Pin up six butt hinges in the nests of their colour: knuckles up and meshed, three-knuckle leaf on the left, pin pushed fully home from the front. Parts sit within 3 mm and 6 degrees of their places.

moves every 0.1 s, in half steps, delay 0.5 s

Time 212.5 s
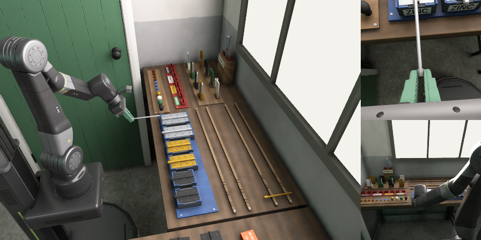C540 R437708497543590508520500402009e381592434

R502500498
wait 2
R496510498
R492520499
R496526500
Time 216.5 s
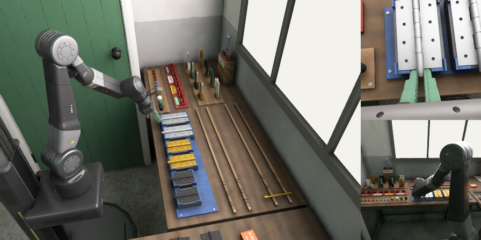C540 R470714503544589509520500402009e397596455

hold
R500500500500500500510
R500500500500500500506
hold
hold
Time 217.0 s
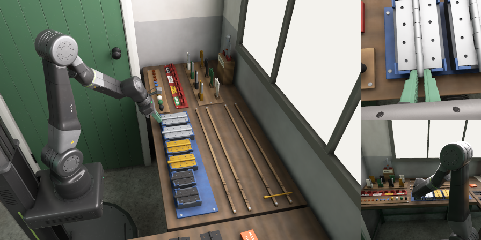C540 R470714503544589509520500402009e397596455

R500494500
R500480500
R507464491
R527450469
R549464443500500500500
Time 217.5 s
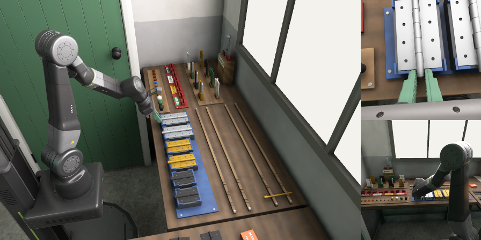C540 R470714503544589509520500402013e397596455

R573484422
R588496411
R591500406
R591500406
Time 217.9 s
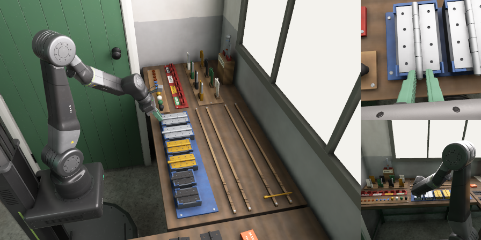C540 R471709502544589509520500402015e396595453

R591500404
R591500404
R591500406
R591500406
